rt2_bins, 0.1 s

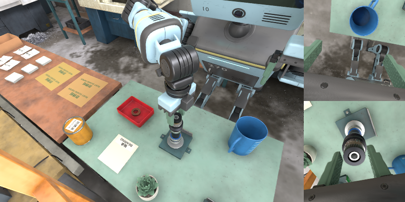R 548 -39 191, 1 0 -100, -99 15 -1, 45. L 384 199 306, 0 0 -100, 0 -100 0, 110. Base. Camera 823 114 625, -49 -45 -74, -59 80 -9

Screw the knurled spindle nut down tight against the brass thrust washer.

0 128 128 128 128 128 147 139 128 128 128 128 128 128 0 128 128 128
